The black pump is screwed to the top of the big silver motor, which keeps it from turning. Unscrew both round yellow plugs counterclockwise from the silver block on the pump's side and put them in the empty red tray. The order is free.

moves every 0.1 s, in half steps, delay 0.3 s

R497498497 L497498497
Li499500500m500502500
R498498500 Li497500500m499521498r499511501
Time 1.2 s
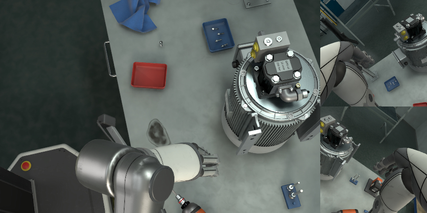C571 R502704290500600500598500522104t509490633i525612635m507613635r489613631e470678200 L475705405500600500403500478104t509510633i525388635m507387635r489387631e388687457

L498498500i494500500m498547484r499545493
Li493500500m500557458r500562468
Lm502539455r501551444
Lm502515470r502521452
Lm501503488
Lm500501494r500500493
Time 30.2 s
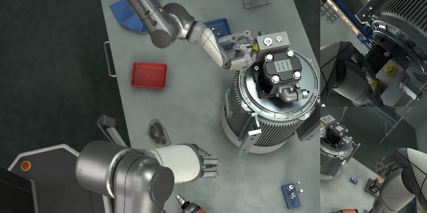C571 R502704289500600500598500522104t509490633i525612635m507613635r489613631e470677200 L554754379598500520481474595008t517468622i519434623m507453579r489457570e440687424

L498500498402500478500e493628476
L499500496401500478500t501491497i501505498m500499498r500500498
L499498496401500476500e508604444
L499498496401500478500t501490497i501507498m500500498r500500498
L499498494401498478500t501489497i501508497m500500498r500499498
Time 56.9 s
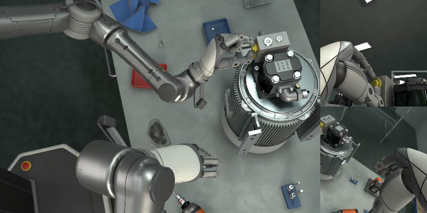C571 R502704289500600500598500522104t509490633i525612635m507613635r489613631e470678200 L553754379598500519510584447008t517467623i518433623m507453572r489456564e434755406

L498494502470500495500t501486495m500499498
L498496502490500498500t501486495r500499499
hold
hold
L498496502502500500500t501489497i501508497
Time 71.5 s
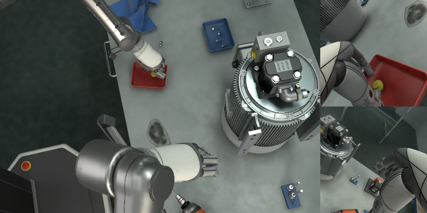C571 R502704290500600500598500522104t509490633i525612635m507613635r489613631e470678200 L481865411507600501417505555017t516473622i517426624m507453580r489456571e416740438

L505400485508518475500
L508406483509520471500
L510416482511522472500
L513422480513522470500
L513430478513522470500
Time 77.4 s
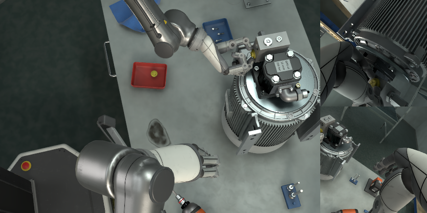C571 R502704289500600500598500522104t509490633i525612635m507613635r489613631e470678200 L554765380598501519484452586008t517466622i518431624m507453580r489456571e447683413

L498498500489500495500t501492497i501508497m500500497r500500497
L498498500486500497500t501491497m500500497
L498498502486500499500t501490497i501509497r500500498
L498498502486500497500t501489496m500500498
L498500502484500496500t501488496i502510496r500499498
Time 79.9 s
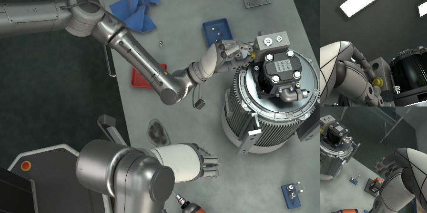C571 R502704289500600500598500522104t509490633i525612635m507613635r489613631e470677200 L554765380598500519506595469007t517466623i518433624m507453571r489455563e437753404

L499488494400498479500t505471486m500500499r500499499e507512459
L498488498398498479500t505470486i503523487e504512466
L498488500398500479500t505470486i504524486e500512473
L500490502401500478500t505469485m500500499e497514479
L499490504404500478500t505469485i505525485r500500499e495514485
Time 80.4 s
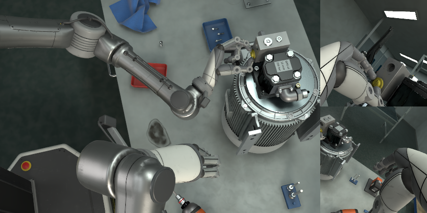C571 R502704289500600500598500522104t509490633i525612635m507613635r489613631e470677200 L554766380598501519518531407007t517466623i519434624m507452569r489454562e437760393

R495498503 L499488504422500482500e494510488
L499490506443500487500e495506493
L499490506471500493500
R495498503 L498490508491500496500
L498490508
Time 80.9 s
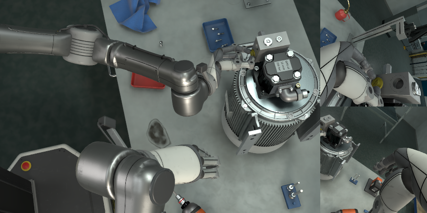C571 R502704289500600501598500522104t509490633i525612635m507613635r489613631e470677200 L554766379598501519517447417007t517466623i519433624m507452568r489454560e434765388

hold
L495498503500500500500
hold
hold
R495498503
L498498502
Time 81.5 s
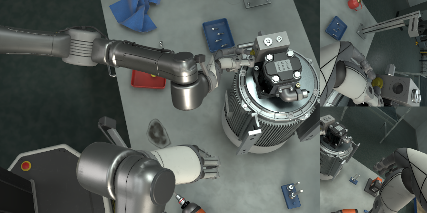C571 R502704289500600501598500522104t509490633i525612635m507613635r489613631e470677200 L554765379598500519515436425007t517466623i519434624m507452568r489454560e434766388

hold
hold
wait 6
L497494505502500500500t503482493i502515493
L498492508504500499500t500498500i500502500
L498490508506500499500t500501500i500499500
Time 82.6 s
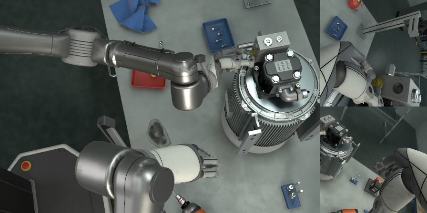C571 R502704289500600500598500522104t509490633i525612635m507613635r489613631e470677200 L554765379598501519515436425007t517466623i519433624m507452568r489454560e434766387

L498490508510500500500
L499494506516500502500t500501500i500498500
L498498502522500503500t500502500i500498500
L498498500535500508500t499504500i500495500
L498496500551500511500t499506499i499495500m500501505r500502505
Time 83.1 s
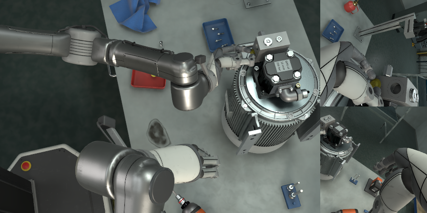C571 R502704289500600500598500522104t509490633i525612635m507613635r489613631e470677200 L554765380598500519516441421009t517467624i519433625m507452568r489454560e434765388

L496498499571500514500t500503499i499497499m500500506r500503507e514480509
L496498501587500516500m500500507r500502507
L497496503596500518500m500500506r500501506
L498498502598500520500t500499500m500501505r500500504e511478515
L496498501596500520500
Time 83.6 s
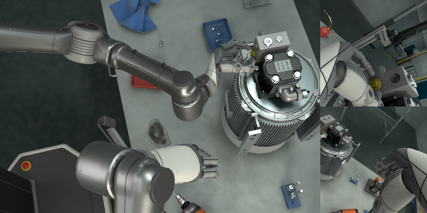C571 R502704289500600500598500522104t509490633i525612635m507613635r489613631e470678200 L554765380598500519519485403017t516473623i518427624m507452574r489456566e436763389

L496498499596500518500m500500502
L496500499596500518500e503476531
L498498502596502520500
L498498502596502520500
L498498502596502520500e498460553
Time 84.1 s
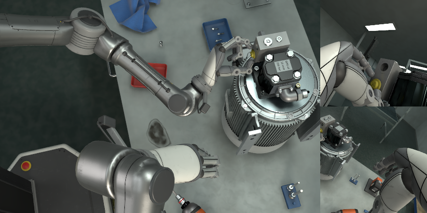C571 R502704289500600500598500522104t509490633i525612635m507613635r489613631e470677200 L554764379598500520514570430016t516472623i518427624m507453580r489457571e437758395

L498498502598502520500
L498498502598502520500e499440559
L496500501596502520500
L498498502596502520500e500420555
L498500502598502522500
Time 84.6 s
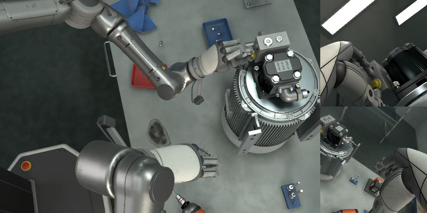C571 R502704289500600500598500522104t509490633i525612635m507613635r489613631e470677200 L554764379598500520497599512016t516472623i518427624m507453580r489457571e436748410

L498498500598502522500e505400542
L496498499596502522500
L496496499594502521500e513392517
L496496499576502519500
L498494500552502514500
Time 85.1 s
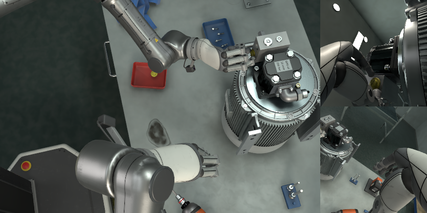C571 R502704290500600500598500522104t509490633i525612635m507613635r489613631e470677200 L554765380598499520483550585016t516472623i518427624m507453580r489457571e436727425

L498496500526500510500
L498498500509500506500
hold
hold
hold
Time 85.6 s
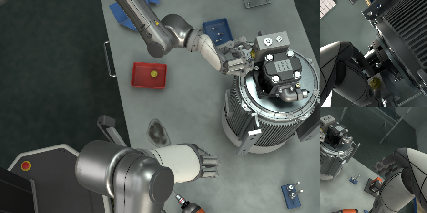C571 R502704289500600500598500522104t509490633i525612635m507613635r489613631e470677200 L554765380598500519481500598016t516472623i518427624m507453580r489457571e438706427

hold
L497496497
L497496495
hold
hold
hold
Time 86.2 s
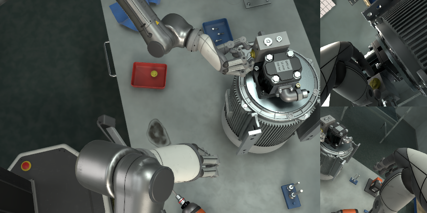C571 R502704289500600500598500522104t509490633i525612635m507613635r489613631e470677200 L554765380598501519481500598016t516472623i518427624m507453580r489457571e439705427

L498498500498500498500t501496500i500503500
L498498500496500499500t501494500i500505500
L498498502494500499500t501494500i500505500
L496498501490500498500t501494500i501505500
L496498499486500497500t500499499i501505500
L498498500482500496500t500497498i500502499
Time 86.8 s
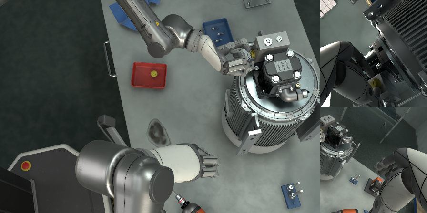C571 R502704289500600500598500522104t509490633i525612635m507613635r489613631e470677200 L554765379598500519481502598010t517468623i518430624m507453580r489457571e439706427

L498498500471500493500t501492497i501506497m500500498r500500499
L498498500455500490500t501487496i501509495m500500496r500500497e495558493
L498498498432500485500t502485496i502511495
L498496498408500479500t502486496m500500497r500500497e497606469
L498496498397500477500t502486495m500500497r500500497
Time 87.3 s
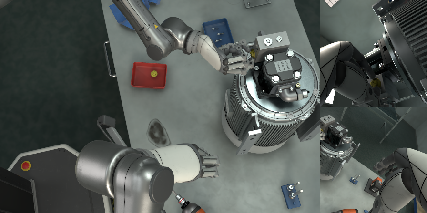C571 R502704289500600500598500522104t509490633i525612635m507613635r489613631e470677200 L554765379598501519481522596008t517467622i518433624m507453579r489457570e437712428

L498496498395500476500t502486495m500500497r500500497e503606439
L498496498397498477500t502486495m500500497r500499497
L498496498397498477500t502486495m500500497r500499497
L498496498395498476500e513572417
L498494498394498478500t502486495m500500497r500499497
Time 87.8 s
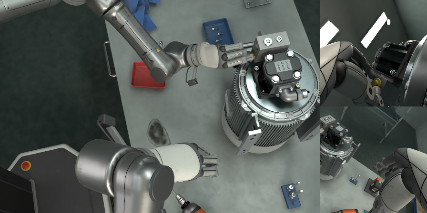C571 R502704290500600500598500522104t509490633i525612635m507613635r489613631e470677200 L554765379598501518491589545008t517466623i519433624m507453573r489456565e436737420

L498494498394498478500
L498494498395498476500e510536426
L498494500395498476500t502486495m500499498r500499499
L498494500394500478500e508518448
L498494500394500478500
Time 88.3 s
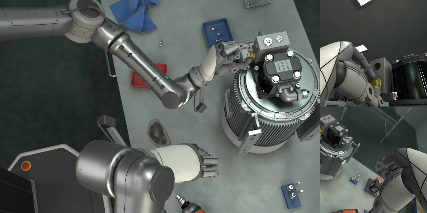C571 R502704289500600500598500522104t509490633i525612635m507613635r489613631e470677200 L554765379598501519509587452008t517467623i519433624m507453569r489455561e436755403

L498494500394498478500e504512464
L498494502394498478500
L498494502394500478500
L498496502396500479500e491516484
L498496502400500479500
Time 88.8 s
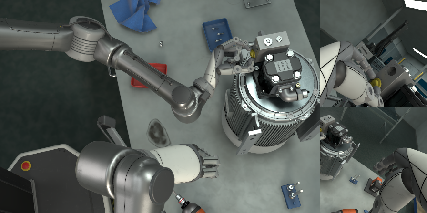C571 R502704289500600500598500522104t509490633i525612635m507613635r489613631e470677200 L554765379598500519519507402008t517466623i519432624m507452567r489454560e437761391

L498496502420500484500
L497496503445500488500e493508494
L497496503473500494500
hold
hold
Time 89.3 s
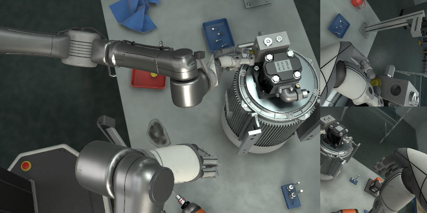C571 R502704289500600500598500522104t509490633i525612635m507613635r489613631e470677200 L554765379598501520514428432008t517466623i519432624m507452567r489454560e434766387

hold
L498496502502502498500t501493498i501506497
L498496502504502499500t500499500i500501500
L498496502508500502500t500501500i500499500
L497496503510500502500
L496498501516500504500t500502500i500499500
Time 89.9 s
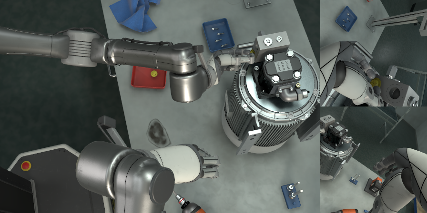C571 R502704289500600500598500522104t509490633i525612635m507613635r489613631e470677200 L554765379598500519513423437008t517466623i518432624m507452567r489454560e433767387

L496500501522500503500t500502500i500498500
L498498500536500506500t499505500i499496500m500501505r500502504
L498498502551500511500m500501506r500503507e515482505
L496498501575500515500m500500507r500503507
L498498502593500517500m500500507r500501506
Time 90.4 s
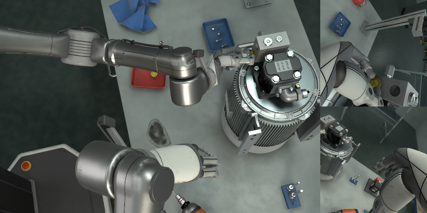C571 R502704289500600500598500522104t509490633i525612635m507613635r489613631e470677200 L553764379598500519514432428010t517468623i518430624m507452567r489454560e433766387

L498498502600498521500m500500506r500500504e516476510
L498496502602498521500
L496496501602500519500e512476519
L496498501602502519500r500500501
L498500502602500519500
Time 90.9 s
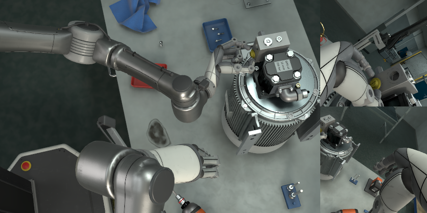C571 R502704289500600500598500522104t509490633i525612635m507613635r489613631e470677200 L554764379598501519519498402016t516472623i517427624m507453578r489457570e436762390

L498500502600500519500e504474536
L498498502600502521500
L496498501602502521500
L496500501602502521500e499452559
L498500502602502521500
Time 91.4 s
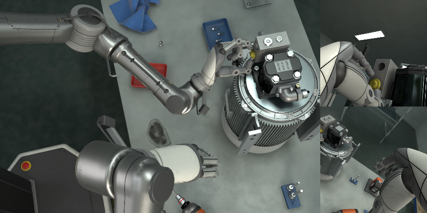C571 R502704289500600500598500522104t509490633i525612635m507613635r489613631e470677200 L554764379598500520512581443016t516472623i517427624m507453580r489457571e437756399

L498498502602502521500e500430562
L498500502602502521500
L498498502601502523500e502410556
L498498500601502523500
L496496499601502523500e509390535
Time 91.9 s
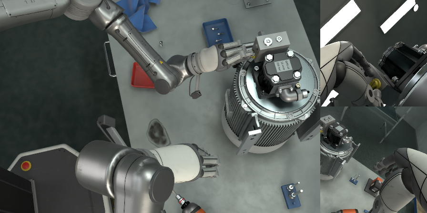C571 R502704289500600500598500522104t509490633i525612635m507613635r489613631e470677200 L554765379598500520494594534016t516472623i517427624m507453580r489457571e436742416

L496498499597502524500
L496496499578502520500
L496496499554502514500
L498496500529502509500
hold
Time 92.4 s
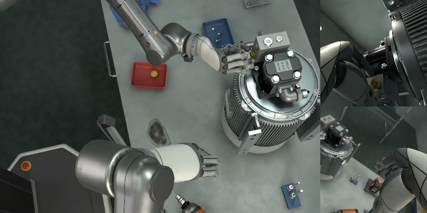C571 R502704290500600500598500522104t509490633i525612635m507613635r489613631e470678200 L554765379598498520481526595016t516472623i517427624m507453580r489457571e437716427

hold
hold
L496498499498500502500t500497500i500502500
L496498499496498501500t501494500i501506500
L498498500492498498500e506506491
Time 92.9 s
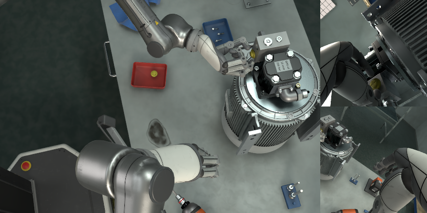C571 R502704289500600500598500522104t509490633i525612635m507613635r489613631e470678200 L554765379598499519481500598016t516472623i517427624m507453580r489457571e438706427

L498498500490500498500t501494500i501506500e503514495
L498498498486502497500t501494500i500503500
L496498499482500496500t500496499i500503499
L498496500471500493500t501493497i501505497m500500499r500499498
L498498498455500490500t501494497m500500497r500500497
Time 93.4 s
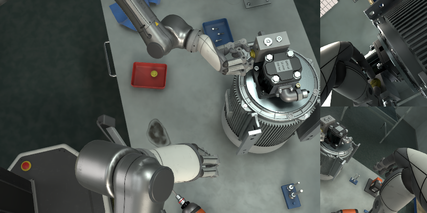C571 R502704289500600500598500522104t509490633i525612635m507613635r489613631e470677200 L554765379598500519481505598008t517467623i518432624m507453580r489457571e438707427

L498498498430500484500t501490497i501508497m500500496r500500497e496588483
L498498498408500479500t501489497r500500497
L498498498399500477500t501488497i501509497m500500497r500500497
L498496498394500478500t502487496i502510496m500500497r500499497e505606440
L498496498394498478500
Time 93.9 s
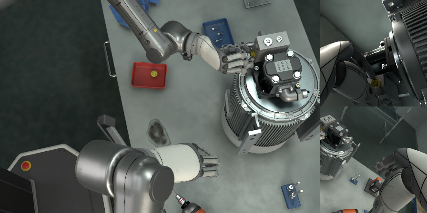C571 R502704290500600500598500522104t509490633i525612635m507613635r489613631e470677200 L554765379598501519482541590008t517467623i518433624m507453577r489457568e436720427

L498496498395498476500t502486495i502511495m500500497r500499498e510584420
L498496498395498476500t502485495i502512495m500500497r500499497
L498496498395498476500t502484495i502513495m500500497e513560417
L498496498394498478500t502484494m500499498r500499498
L498496498396498479500e512536429
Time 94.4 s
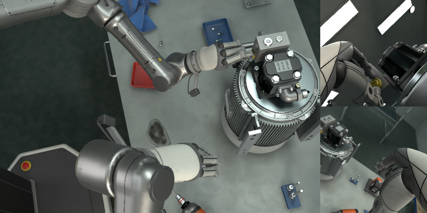C571 R502704290500600500598500522104t509490633i525612635m507613635r489613631e470677200 L553765379598501519496598517008t517467623i519433624m507453572r489455564e435746414

L498494500394498478500
L498494500394498478500e508522444
L498496500394500478500t502484494m500500499r500499499
L498496500394500478500e502514464
L498496500394500478500
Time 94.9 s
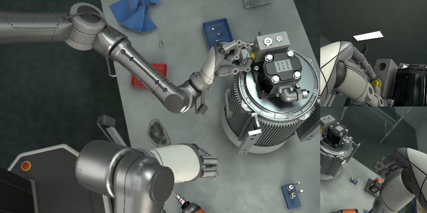C571 R502704289500600500598500522104t509490633i525612635m507613635r489613631e470677200 L553765379598500519513569429008t517467623i518433624m507452569r489454561e436758397

L500496500396500479500e497514477
L500496502396500479500
L500496502400500479500e491518486
L498496502420500484500
L498496502443500487500
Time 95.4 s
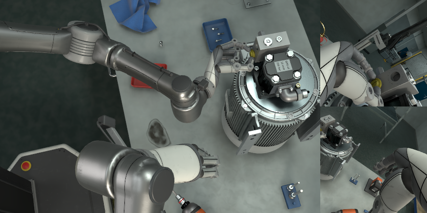C571 R502704289500600500598500522104t509490633i525612635m507613635r489613631e470677200 L553765379598500519519478404008t517466623i519433625m507452568r489453560e435763389

L500496502471500493500
hold
hold
R498498502 L500496502500502498500
hold
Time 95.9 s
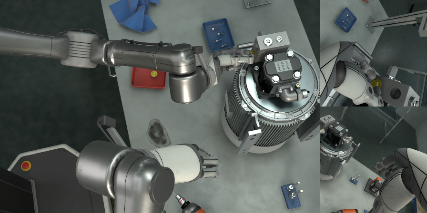C571 R502704289500600500598500522104t509490633i525612635m507613635r489613631e470678200 L553765379598501520513423437008t517466623i519433625m507452568r489453560e433768386

hold
L498498502500500500500
hold
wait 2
L498496502502500500500t502487495i502511495
L498496502506500501500t501494498i501505498
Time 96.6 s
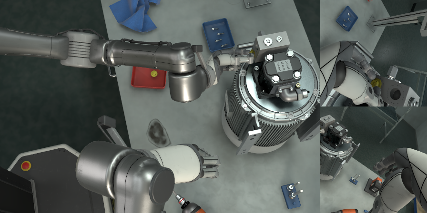C571 R502704289500600500598500522104t509490633i525612635m507613635r489613631e470678200 L553765379598500519513423438008t517466623i519433625m507452568r489453560e432768386

L498496502508500500500t500501500i500499500
L498496502510500500500
L498496502516500502500t500502500i500499500
L498496502521500505500i500499500
L498498502535500508500t500503500i500497500
L498498502551500510500t499505500i499494500m500501502r500501502
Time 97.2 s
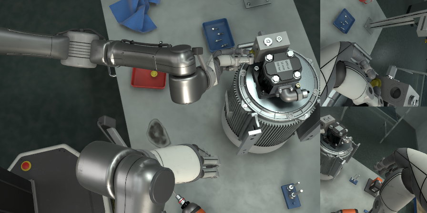C571 R502704289500600500598500522104t509490633i525612635m507613635r489613631e470678200 L553765379598500520513427433009t517467623i519432625m507452568r489453560e433768386

L498498502573500514500t499504499i499495499m500501506r500502505e516478512
L498498502592500519500t500502499i499498499m500502508r500501506
L498498502602500521500i500501499m500500507r500501506
L496498501602500519500i500501500m500500505r500501505e513478515
L496496501602500519500m499499503r500501504
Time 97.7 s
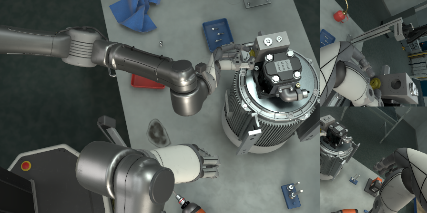C571 R502704289500600500598500522104t509490633i525612635m507613635r489613631e470678200 L553764379598500519518461410016t516472623i518426624m507453571r489454563e435765388

L496498501602500519500m499500502e506478526
L498500500600500519500
L498500502602500521500t500499500m500500501e501474539
L498498502602502521500
L498498502602502521500e499460557
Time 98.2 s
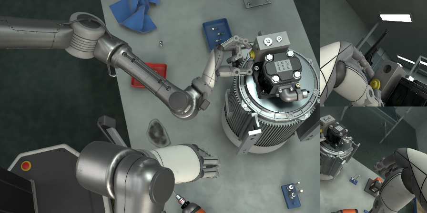C571 R502704289500600500598500522104t509490633i525612635m507613635r489613631e470678200 L553764379598500519516553417016t516472622i518427624m506453579r489456571e437759394

L495500503600502521500
L496498501600502519500e498442563
L498500502602502521500
L498498502602502521500e498418561
L498498502601502523500
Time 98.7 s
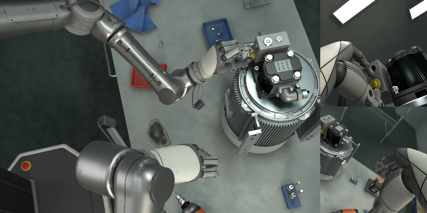C571 R502704289500600500598500522104t509490633i525612635m507613635r489613631e470678200 L553764379598500520501600496015t516471622i518427624m506453580r489456571e436750409

L498496502601502523500e504398548
L498498500601502523500
L496496499597502524500e516386518
L496496499580502520500
L496494499554502514500
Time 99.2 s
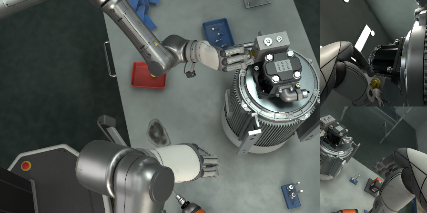C571 R502704289500600500598500522104t509490633i525612635m507613635r489613631e470678200 L553765379598499520484560578015t516471622i518427624m506453580r489456571e435729425

L498498498528502511500
L498496498
L498498500500500502500
hold
Lt500498500i500502500
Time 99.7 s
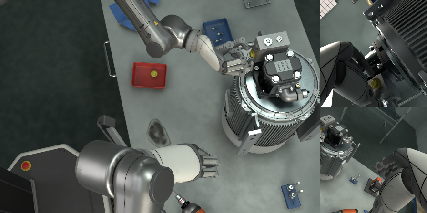C571 R502704289500600500598500522104t509490633i525612635m507613635r489613631e470677200 L553765379598499519481500598015t516471622i518427624m506453580r489456571e438707428

L496496499498500500500t501495500i501505500
L496496499496500499500t501495500i501505500
L498498500494500499500t501495500i501505500
L498498500490500498500t501495500i500505500
L498498500486500497500t500500499i500505500
